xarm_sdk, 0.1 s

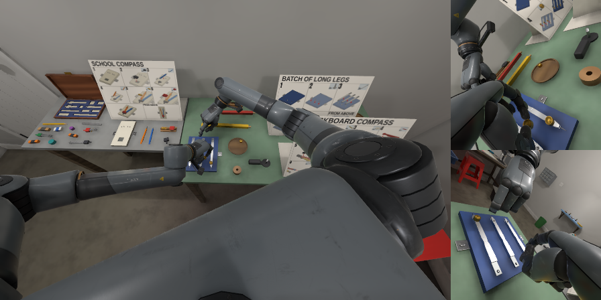R 569 -142 65, -3 15 -99, -15 98 15, 0, tips 35 77 94, 30 110 120, 6 40 65, -13 38 59. L 427 -60 69, 3 1 -100, -60 80 -1, 2, tips 17 -32 107, 25 -57 108, 6 -45 64, -13 -42 57. Base. Head -24 61. Camera 110 -26 696, 44 -19 -88, -40 -92 0
right.set_servo_cartesian([569.5, -141.7, 64.7, 171.1, -0.1, -171.1])
right.set_gripper_position(0)
right.move_thumb(35.0, 77.2, 94.1)
right.move_index(29.6, 110.3, 120.3)
right.move_middle(5.6, 40.2, 64.9)
right.move_ring(-13.0, 37.8, 59.5)
left.set_servo_cartesian([426.8, -59.8, 69.4, -179.3, 1.5, -143.2])
left.set_gripper_position(21)
left.move_thumb(17.1, -32.0, 107.4)
left.move_index(24.9, -56.9, 108.4)
left.move_middle(5.6, -44.9, 63.6)
left.move_ring(-13.5, -42.1, 56.9)
base.move(0.0, 0.0, 0.0)
head.move(-23.7, 61.5)

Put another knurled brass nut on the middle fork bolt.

right.set_servo_cartesian([568.9, -141.4, 65.3, 171.1, -0.1, -171.1])
right.move_thumb(35.0, 77.0, 94.3)
right.move_index(30.5, 110.2, 120.3)
right.move_middle(5.6, 39.6, 65.0)
right.move_ring(-12.8, 37.8, 59.4)
left.set_servo_cartesian([435.4, -34.8, 59.3, -184.4, 0.4, -142.8])
left.set_gripper_position(1)
left.move_thumb(18.4, -36.2, 105.0)
left.move_index(25.0, -52.4, 106.0)
left.move_middle(5.6, -44.9, 63.5)
left.move_ring(-13.3, -41.3, 57.5)
